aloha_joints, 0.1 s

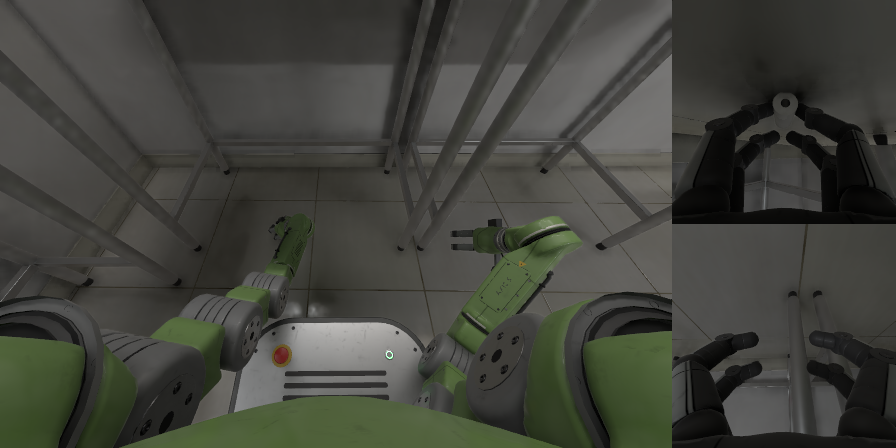R joints 41 -25 56 97 153 130 11, 439 -401 276, 50 0 -87, 0 100 0, 50, tips 18 -33 132, 18 33 132, -18 33 132, -18 -33 132. L joints -10 31 -7 49 115 67 153, 653 254 26, 45 54 -71, -77 64 0, 18, tips 18 17 146, 18 -17 146, -18 -12 144, -18 11 144. Torso joints 29. Base. Camera 103 -1 864, 56 0 -83, -1 -100 0
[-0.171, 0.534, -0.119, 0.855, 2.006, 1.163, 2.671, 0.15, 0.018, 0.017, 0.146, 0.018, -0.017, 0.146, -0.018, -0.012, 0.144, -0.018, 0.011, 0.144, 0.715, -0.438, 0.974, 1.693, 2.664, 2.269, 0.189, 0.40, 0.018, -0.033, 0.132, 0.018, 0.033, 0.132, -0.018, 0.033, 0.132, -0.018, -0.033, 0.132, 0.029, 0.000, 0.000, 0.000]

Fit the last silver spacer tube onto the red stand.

[-0.171, 0.526, -0.114, 0.869, 2.008, 1.172, 2.659, 0.02, 0.018, 0.013, 0.145, 0.018, -0.012, 0.144, -0.018, -0.012, 0.144, -0.018, 0.011, 0.144, 0.716, -0.438, 0.974, 1.694, 2.665, 2.269, 0.189, 0.40, 0.018, -0.033, 0.132, 0.018, 0.033, 0.132, -0.018, 0.033, 0.131, -0.018, -0.033, 0.131, 0.029, 0.000, 0.000, 0.000]
